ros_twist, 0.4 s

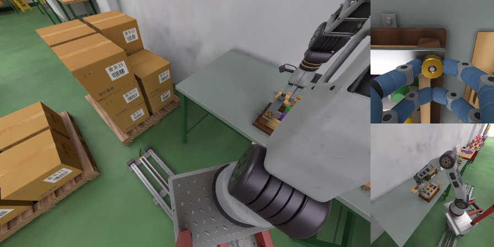R 611 -390 95, -10 -7 -99, 59 -81 0, 19, tips 19 -17 147, 18 18 146, -18 5 142, -18 -5 142. Base. Camera 292 175 519, 54 -12 -83, -21 -98 0

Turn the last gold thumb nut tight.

twist: {linear: {x: -0.004, y: 0.032, z: 0.000}, angular: {x: 0.00, y: 0.00, z: -2.10}}
gripper: {position: 0.004}
thumb: {thumb_x: 0.000, thumb_y: 0.000, thumb_z: 0.000}
index: {index_x: 0.000, index_y: 0.000, index_z: 0.000}
middle: {middle_x: 0.000, middle_y: 0.000, middle_z: 0.000}
ring: {ring_x: 0.000, ring_y: 0.000, ring_z: 0.000}
cmd_vel: {linear: {x: 0.000, y: 0.000}, angular: {z: 0.000}}
